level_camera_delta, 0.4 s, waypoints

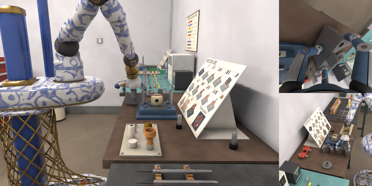R -31 289 1096, 4 87 49, 9 -49 86, 75, tips 0 -10 145, 57 30 147, -56 29 147. Base. Camera 337, 0 24 97, 100 1 0

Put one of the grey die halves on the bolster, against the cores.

R500455498500500500478t500526483i450478490m550478489 B500500500
